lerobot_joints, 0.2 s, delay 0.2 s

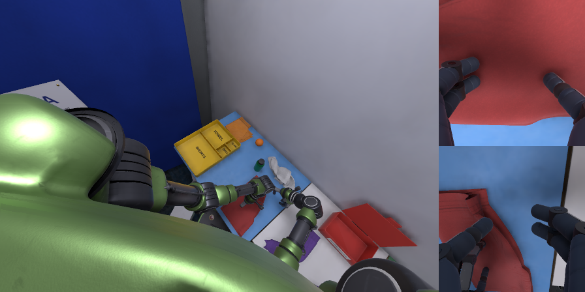R joints 19 -15 98 48 -78 91, 390 -224 92, 6 12 -99, -47 -87 -14, 44, tips 0 -31 145, 12 30 146, -12 30 146. L joints -48 14 56 13 -108 19, 312 -71 25, 0 0 -100, -88 48 0, 73, tips 0 46 145, 12 -45 146, -12 -45 146. Torso joints 793. Base. Camera 93 26 1002, 45 21 -87, 42 -91 0
{"right_j1.pos": 19.2, "right_j2.pos": -14.8, "right_j3.pos": 97.9, "right_j4.pos": 48.3, "right_j5.pos": -78.5, "right_j6.pos": 91.1, "right_grip.pos": 35, "right_thumb_x.pos": 0.0, "right_thumb_y.pos": -31.0, "right_thumb_z.pos": 145.5, "right_index_x.pos": 11.5, "right_index_y.pos": 29.9, "right_index_z.pos": 146.4, "right_middle_x.pos": -11.5, "right_middle_y.pos": 30.3, "right_middle_z.pos": 146.4, "left_j1.pos": -48.1, "left_j2.pos": 14.0, "left_j3.pos": 56.2, "left_j4.pos": 12.8, "left_j5.pos": -107.9, "left_j6.pos": 19.3, "left_grip.pos": 58, "left_thumb_x.pos": 0.0, "left_thumb_y.pos": 45.6, "left_thumb_z.pos": 145.2, "left_index_x.pos": 11.5, "left_index_y.pos": -44.5, "left_index_z.pos": 146.4, "left_middle_x.pos": -11.5, "left_middle_y.pos": -44.6, "left_middle_z.pos": 146.4, "t1.pos": 792.8, "forward.pos": 0.0, "left.pos": 0.0, "turn_left.pos": 0.0}

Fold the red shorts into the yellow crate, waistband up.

{"right_j1.pos": 19.2, "right_j2.pos": -14.8, "right_j3.pos": 97.9, "right_j4.pos": 48.3, "right_j5.pos": -78.5, "right_j6.pos": 91.1, "right_grip.pos": 35, "right_thumb_x.pos": 0.0, "right_thumb_y.pos": -31.3, "right_thumb_z.pos": 145.4, "right_index_x.pos": 11.5, "right_index_y.pos": 31.0, "right_index_z.pos": 146.5, "right_middle_x.pos": -11.5, "right_middle_y.pos": 30.2, "right_middle_z.pos": 146.4, "left_j1.pos": -48.1, "left_j2.pos": 14.8, "left_j3.pos": 54.1, "left_j4.pos": 12.7, "left_j5.pos": -106.7, "left_j6.pos": 19.1, "left_grip.pos": 59, "left_thumb_x.pos": 0.0, "left_thumb_y.pos": 46.3, "left_thumb_z.pos": 145.0, "left_index_x.pos": 11.5, "left_index_y.pos": -44.9, "left_index_z.pos": 146.4, "left_middle_x.pos": -11.5, "left_middle_y.pos": -44.8, "left_middle_z.pos": 146.2, "t1.pos": 792.8, "forward.pos": -0.1, "left.pos": 0.0, "turn_left.pos": 0.0}
